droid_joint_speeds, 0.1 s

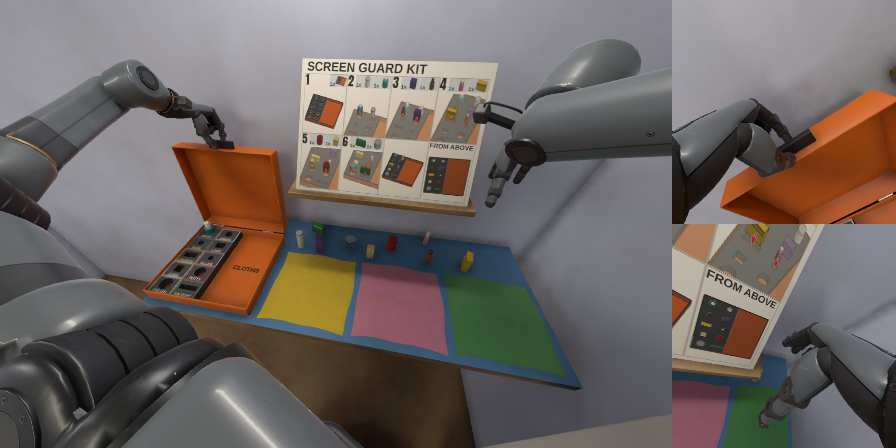R joints 142 39 -126 99 106 -46 76, 629 5 377, 0 0 -100, 100 0 0, 96, tips 17 -13 122, 29 106 123, 6 107 125, -18 107 121. L joints -47 95 50 60 -68 54 163, 458 719 364, 20 0 -98, -90 -40 -18, 6, tips 17 -31 124, 25 -62 125, 6 -44 75, -13 -40 67. Torso joints 666. Base. Head 35 42. Camera 119 49 628, 61 43 -67, 57 -82 0

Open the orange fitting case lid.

[0.00, 0.00, 0.00, 0.01, -0.01, 0.01, 0.01, 0.00, 0.000, 0.000, 0.000, 0.000, 0.000, 0.000, 0.000, 0.000, 0.000, 0.000, 0.000, 0.000, 0.33, 0.58, -0.89, -0.48, 0.48, -0.05, -0.12, 0.94, 0.000, 0.000, 0.000, 0.000, 0.000, 0.000, 0.000, 0.000, 0.000, 0.000, 0.000, 0.000, 0.003, 0.000, 0.000, 0.00, 0.00, 0.00]
